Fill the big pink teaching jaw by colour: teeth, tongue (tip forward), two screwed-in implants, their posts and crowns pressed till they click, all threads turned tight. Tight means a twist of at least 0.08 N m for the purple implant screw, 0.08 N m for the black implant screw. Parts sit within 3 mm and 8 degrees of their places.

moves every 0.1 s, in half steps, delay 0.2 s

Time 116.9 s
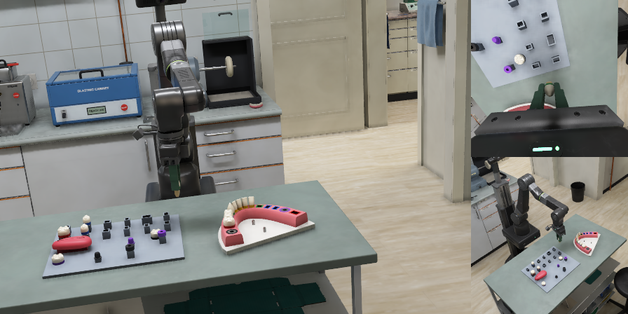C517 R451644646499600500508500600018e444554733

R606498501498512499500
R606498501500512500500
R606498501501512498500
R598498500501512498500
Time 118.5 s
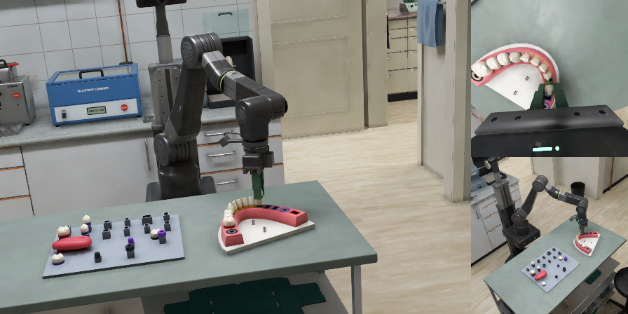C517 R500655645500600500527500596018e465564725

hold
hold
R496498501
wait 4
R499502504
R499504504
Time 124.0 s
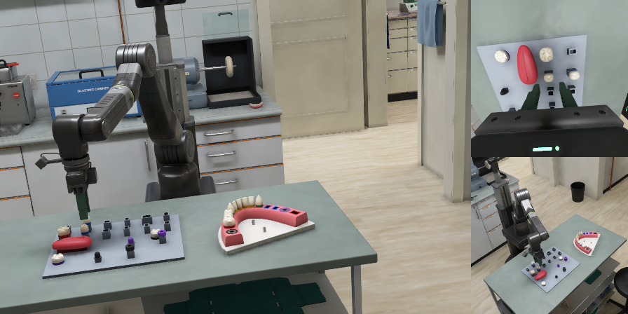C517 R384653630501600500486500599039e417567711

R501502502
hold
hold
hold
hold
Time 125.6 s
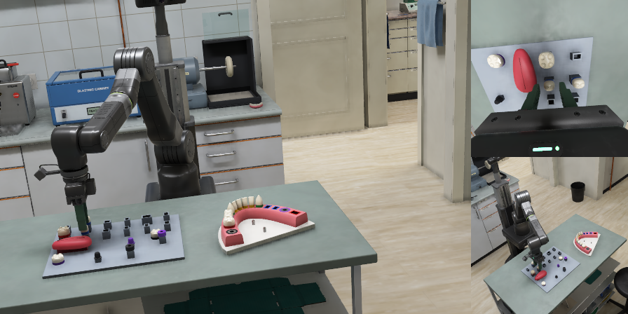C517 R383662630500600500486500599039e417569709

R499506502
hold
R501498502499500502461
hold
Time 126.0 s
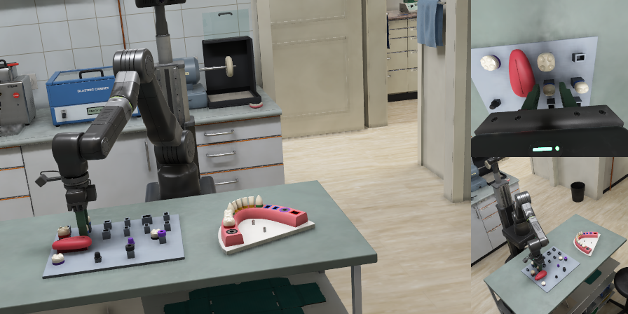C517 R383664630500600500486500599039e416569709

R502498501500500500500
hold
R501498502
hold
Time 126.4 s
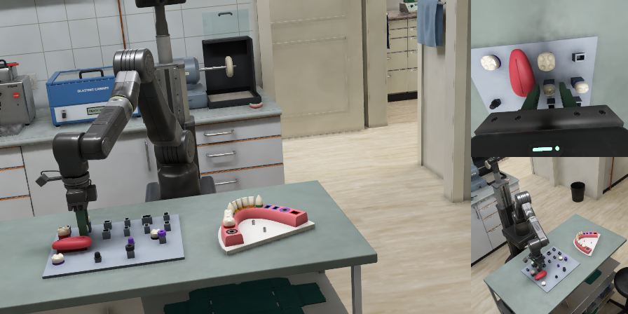C517 R383664630500600500486500599023e416569709

R501496502
R501482502
R501466502
R504446501
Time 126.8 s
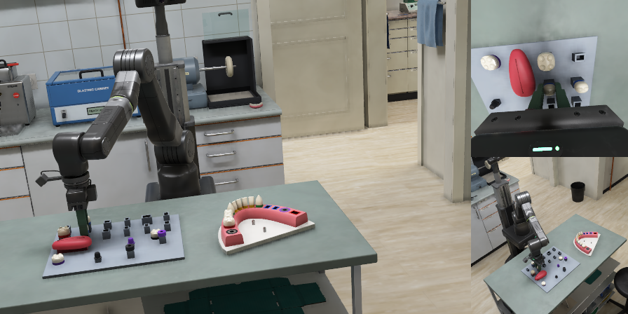C517 R383663630500600500486500599022e417569709

R512432502500502500500
R538434507500508500500
R566450509500510500500
R588468512500512500500
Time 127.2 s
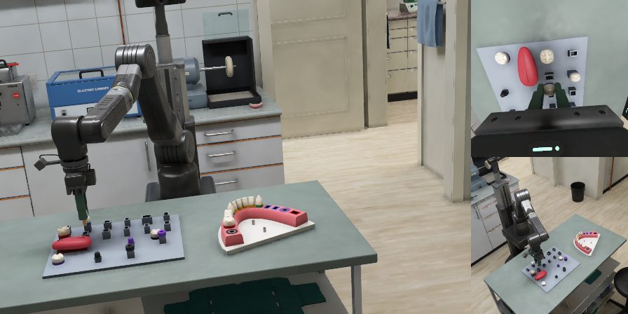C517 R387650630500600500489500599022e419565713

R600484514500514500500
R605492513500514500500
R605496513500514500500
R605498513501514498500
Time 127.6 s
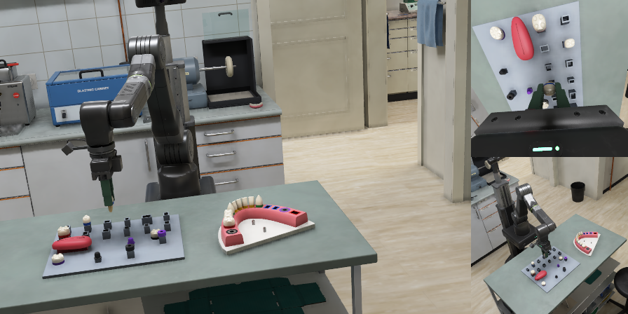C517 R408645632499600500499500600022e428561719

R605496513501514498500
R603496512500516500500
R605498513500516500500
R604498515498514499500
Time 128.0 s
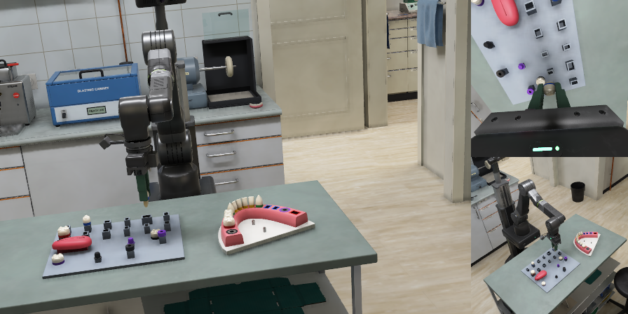C517 R431645635499600500510500599022e437559723

R602496514498514499500
R603496512501514498500
R603498512501514498500
R603498512500514500500
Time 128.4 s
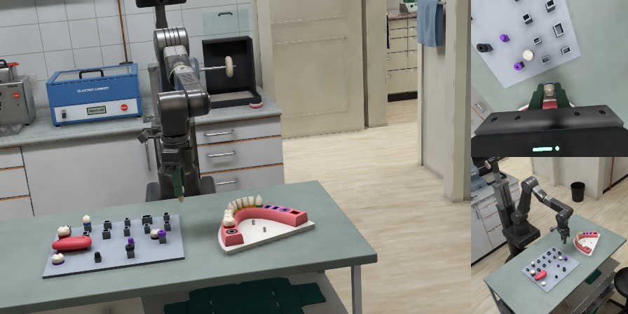C517 R454645638499600500521500598022e445558725

R602496514500514500500
R603498512501514498500
R603498512501514498500
R600496514500514500500
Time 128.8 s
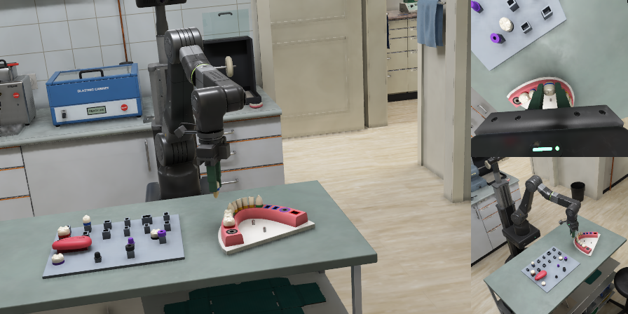C517 R477644640499600500532500595022e454560726

R597496512498514499500
R584498511499514498500
R569500508501512498500
R544512507500508500500
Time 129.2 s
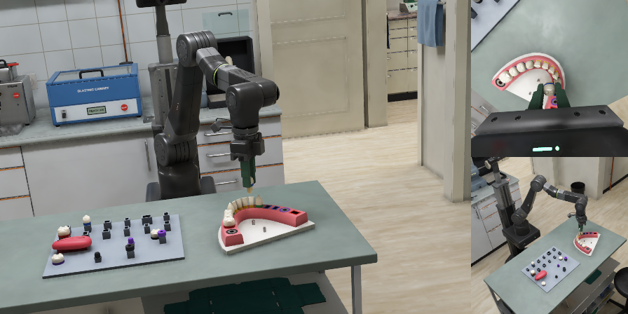C517 R499644642499600500542500591022e464563725

R522526504
R505534504
R499538502
R498530501
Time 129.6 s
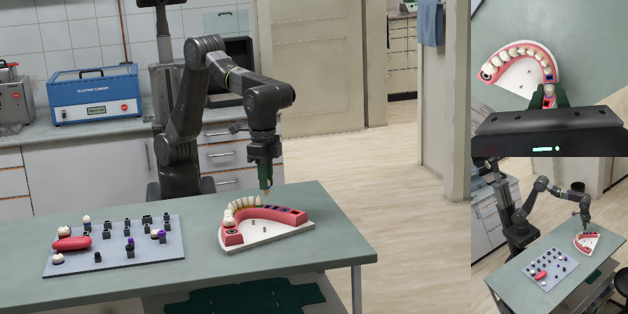C517 R505649643499600500545500589022e468566724

R498520501
hold
hold
R498498501
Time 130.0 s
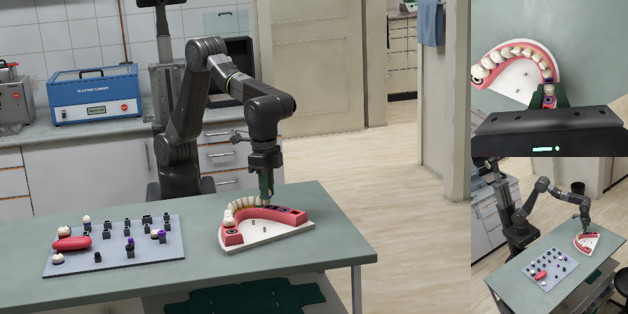C517 R505655643499600500545500589022e469566723

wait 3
R496498501
R493498502
hold
hold
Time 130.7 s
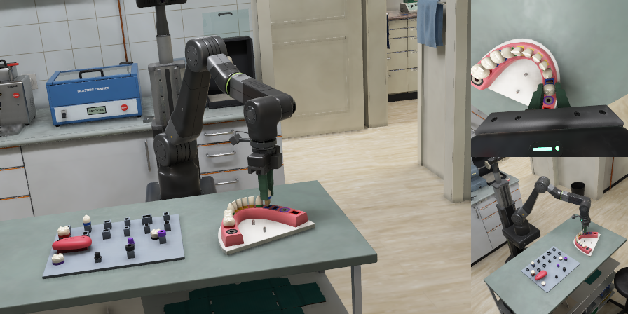C517 R505655643499600500545500589022e468566723

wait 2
R500500500500502500500
R500504500
R499508502
R497508503
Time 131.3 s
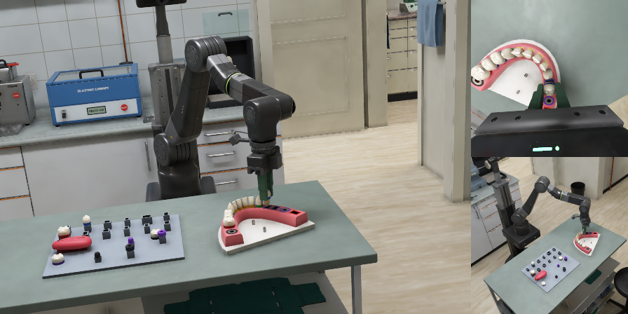C517 R505655643499600500546500589022e468567723

R498508501
R498508501
R498510501
R498510501
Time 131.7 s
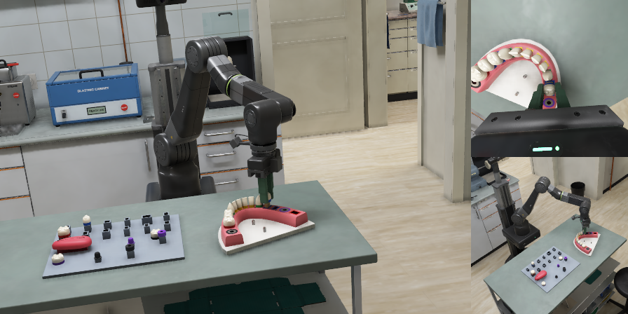C517 R505657643499600500546500589022e469567722

R498510501
R498508501
R498508501
R498506501
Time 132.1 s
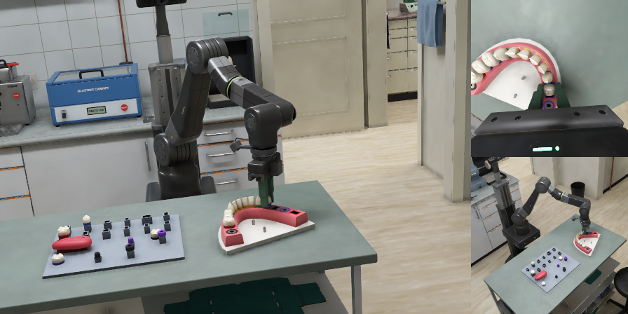C517 R505660643499600500546500589022e469568722

hold
R498500501500500500510
hold
hold
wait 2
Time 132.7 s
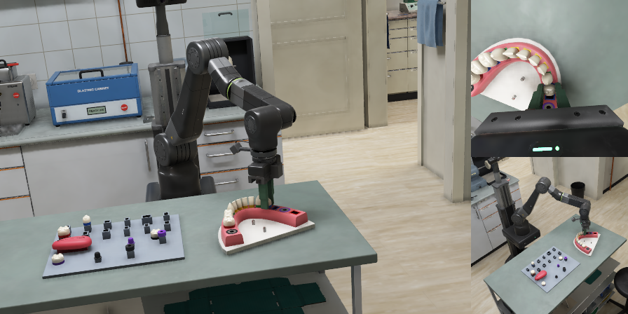C517 R505661643499600500546500589022e469568721

R498498501
hold
hold
R498482501
R498464501
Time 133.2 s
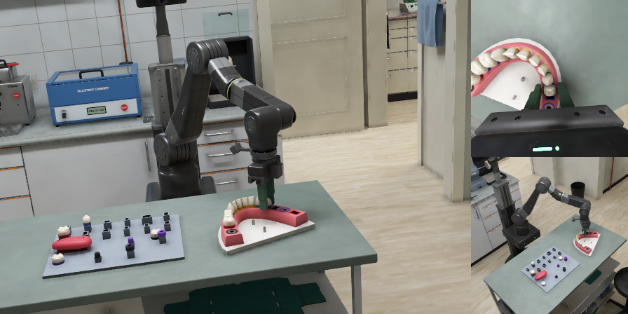C517 R505661643499600500546500589032e469568721

R498450501
R491446502500498500507
R468458503500496500500
R441474503501492498500
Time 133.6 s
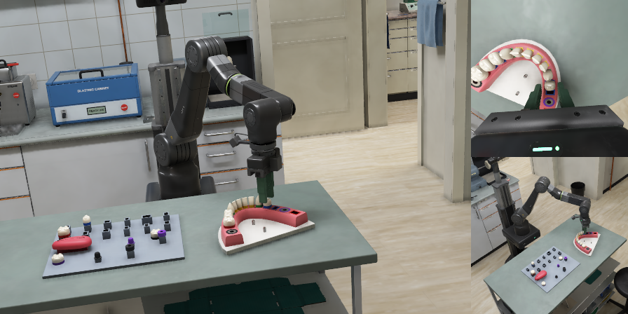C517 R505653643499600500546500589032e468566723

R415486504501488498500
R401492503500488500500
R394496504499486502500
R394498504500486500500
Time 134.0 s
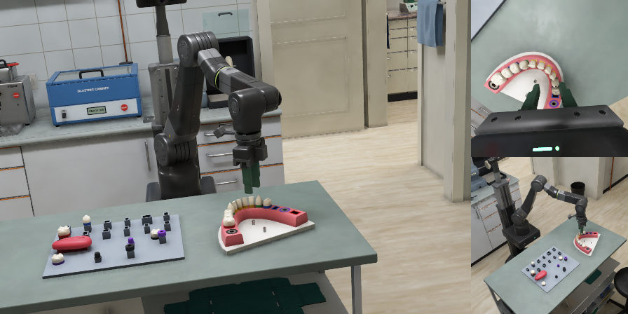C517 R490648643500600500540500592039e459561726

R394498504500486500500
R394498504500486500500
R394498504500486500500
R394498504499486502500
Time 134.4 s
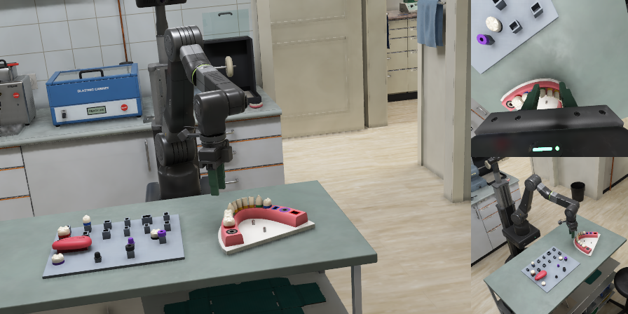C517 R467648644500600500529500596039e449557729

R394498504499486502500
R396500504500486500500
R397500502500486500500
R397498502499486502500
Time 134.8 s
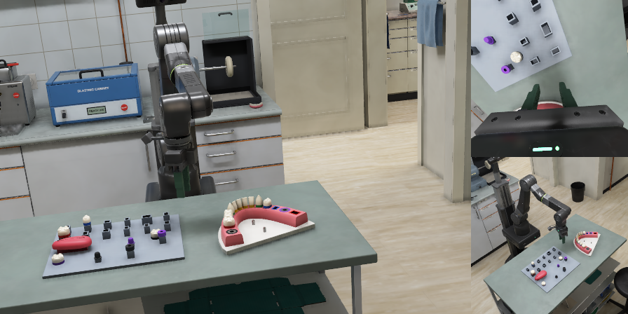C517 R444648644500600500519500598039e440555730

R396498504499486502500
R396498504500486500500
R394498504500486500500
R394498504499486502500
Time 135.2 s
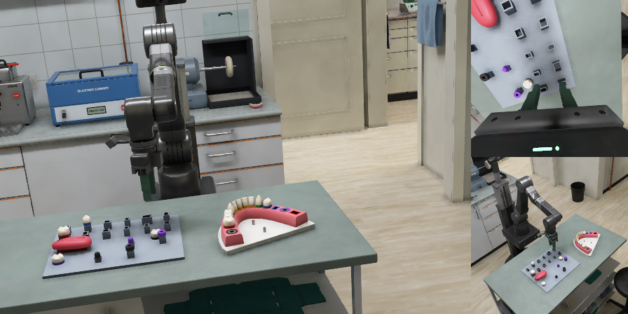C517 R421648644500600500508500600039e432555729

R396498504499486502500
R401502503499486502500
R410508502500486500500
R424512504500486500500
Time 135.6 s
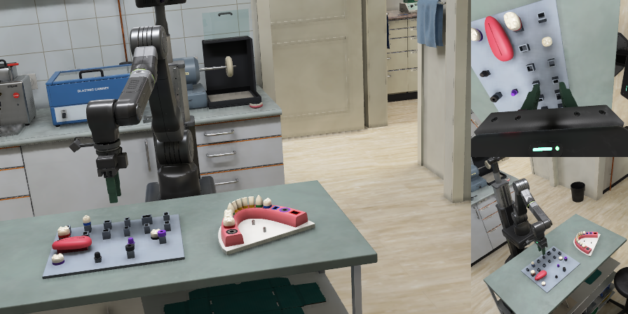C517 R398648645500600500497500600039e423557727

R444520504499488502500
R463524504499492502500
R480520502
R493516502
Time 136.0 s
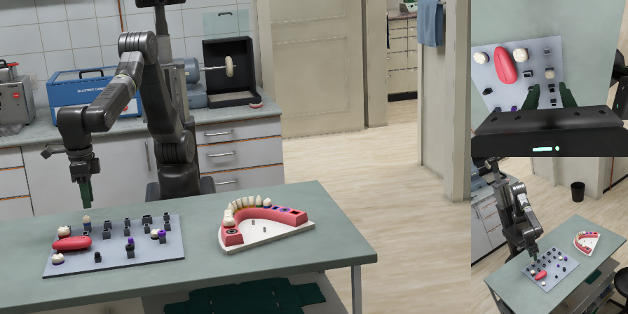C517 R383652645500600500487500599039e418559723

R499508502
hold
hold
hold
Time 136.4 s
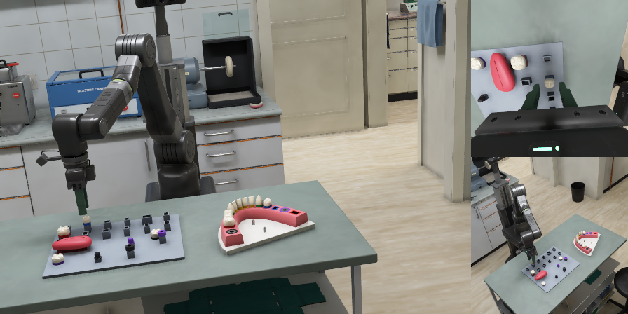C517 R380655645500600500487500599039e417560722

hold
R504498501
R506498502
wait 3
R501510502
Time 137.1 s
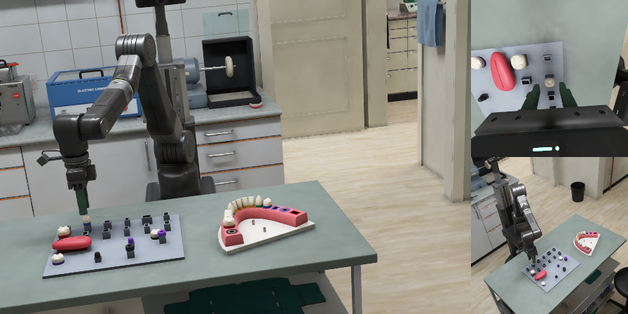C517 R381655645500600500487500599039e417560722

R503522503
R503532503
R501536502
R501528502
R501516502
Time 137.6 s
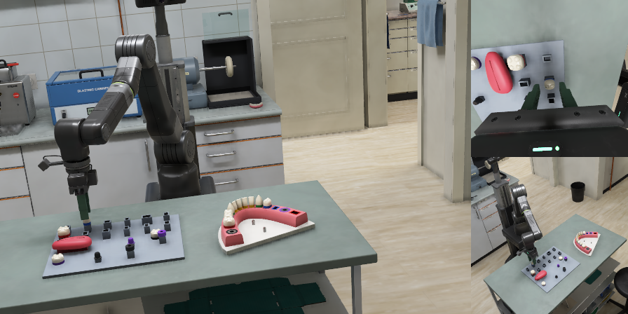C517 R381660645500600500487500599039e417561720

R501506502
hold
hold
R501498502500498500461
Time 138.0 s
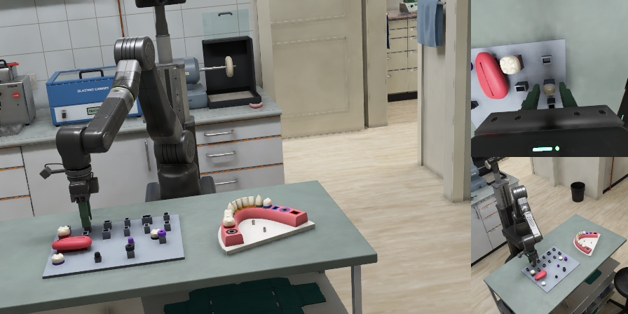C517 R381664645500600500487500599039e416562719

hold
hold
hold
hold
hold
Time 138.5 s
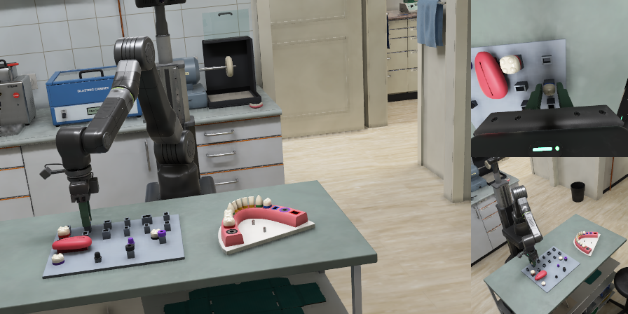C517 R381664645500600500486500599023e416562719

R500488500
R500472500
R503452503500502500500
R508432502
R527426502500506500500
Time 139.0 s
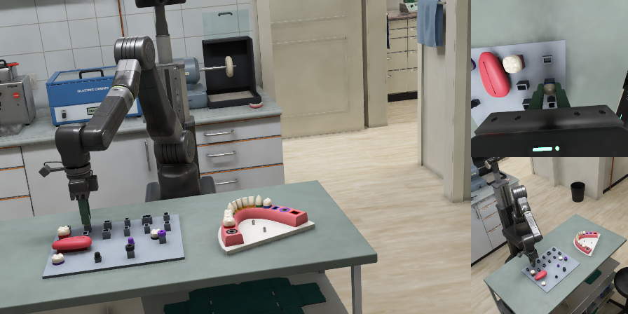C517 R381660645500600500486500599022e417560721

R556436500500510500500
R584454498500514500500
R601476497500516500500
R607490497500518500500
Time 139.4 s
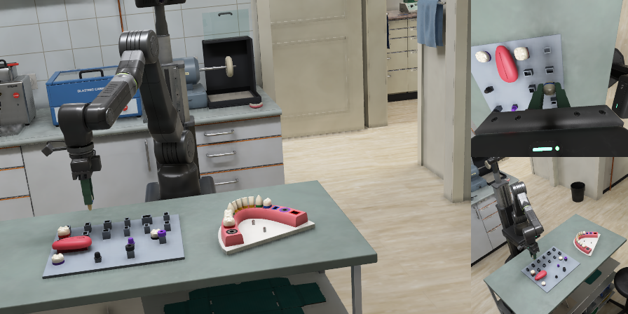C517 R390646645500600500492500600022e423556727

R609496498500518500500
R609498499500518500500
R609498499499516498500
R609498498499516498500
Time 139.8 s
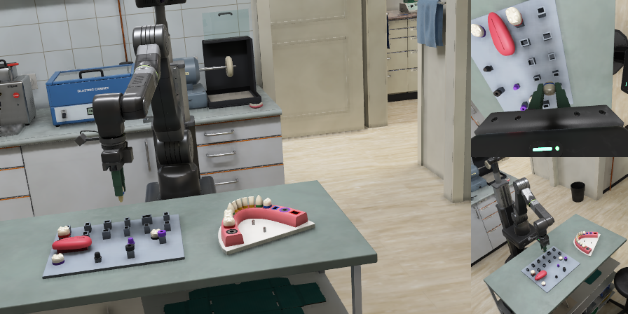C517 R414644644499600500505500600022e431555730

R607500497500518500500
R607500497500518500500
R607498497501518498500
R609498498501518498500
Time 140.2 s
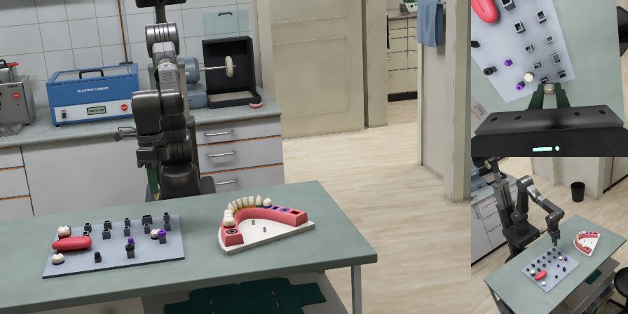C517 R438644643499600500519500598022e440555730

R609500498498516499500
R607498497498516499500
R607498499501518498500
R607498497501518498500
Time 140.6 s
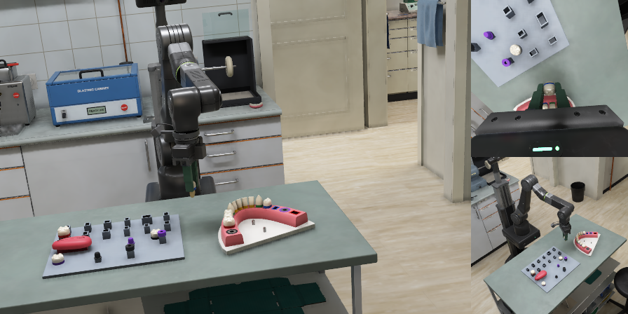C517 R462644642499600500531500595022e449557729

R607500497500518500500
R607498497498516499500
R605498498498516499500
R597498498501518498500
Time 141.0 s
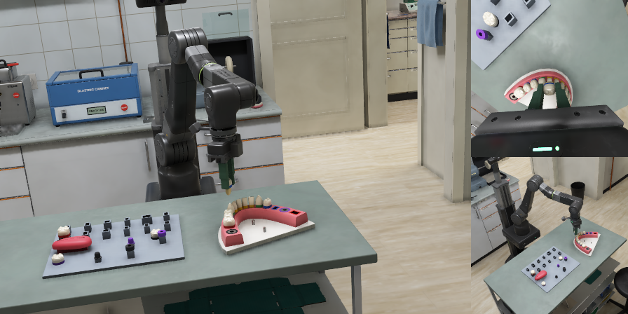C517 R486644641499600500544500590022e460562725

R584500498501516498500
R563506498501512498500
R539516501500508500500
R518530501
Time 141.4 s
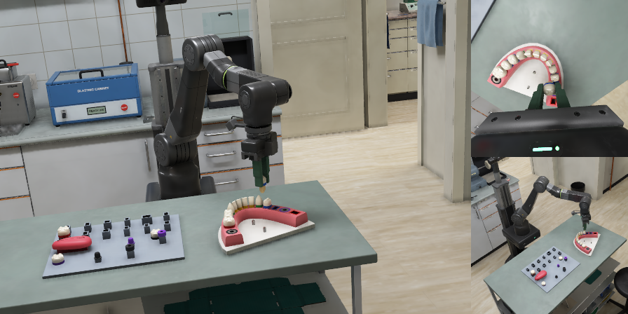C517 R507644640499600500555500584022e469567722

R504538501
R498538501
R498528501
R498514501
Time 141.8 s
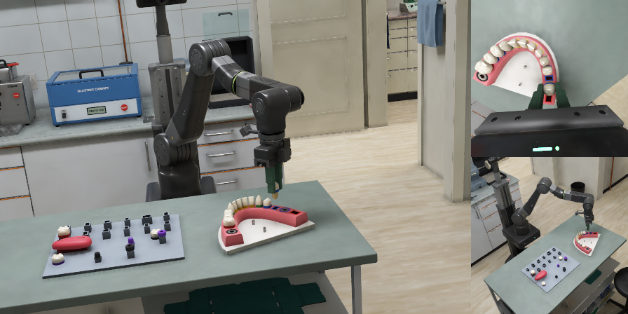C517 R511651640499600501557500582022e472570720

hold
R498498501
hold
hold
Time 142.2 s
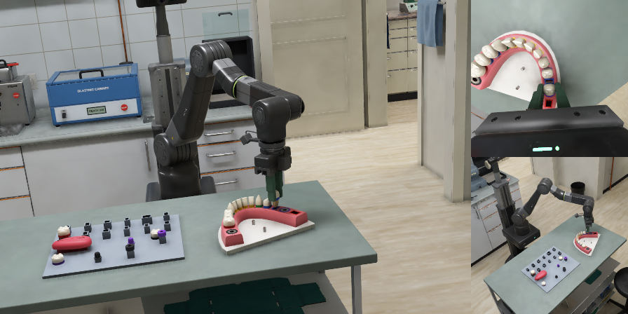C517 R511655640499600500557500582022e472570720

hold
hold
R495498503
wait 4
R499500502
R500504500498502499500
R500508500
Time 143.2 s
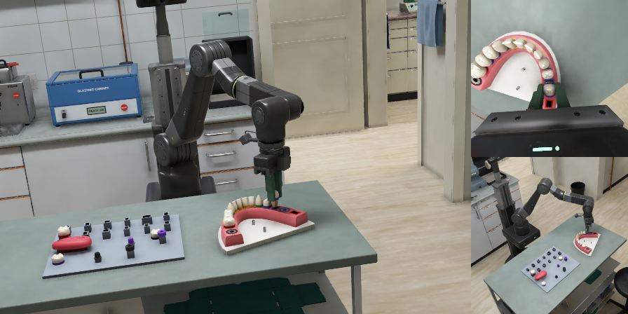C517 R510655640499600500557500582022e472570720

R498508501
R497508503
R497508503
R498508501
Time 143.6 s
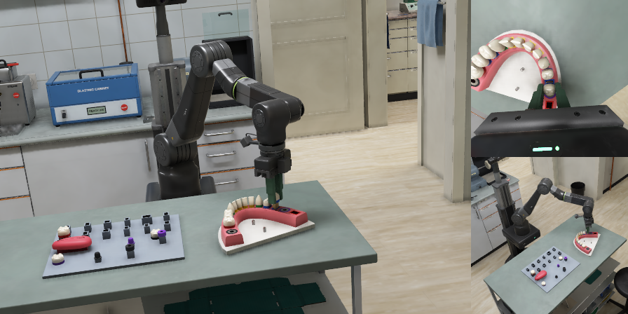C517 R510657640500600500558501582022e472570720

R498508501
R498508501
R498508501
R498510501
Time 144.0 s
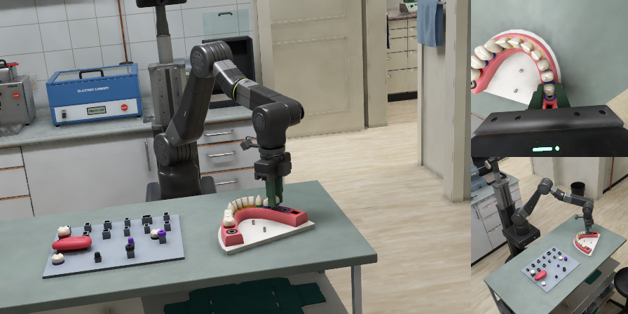C517 R510659640500600500558500582022e472571719

R498508501
hold
R498498501500500500510
hold
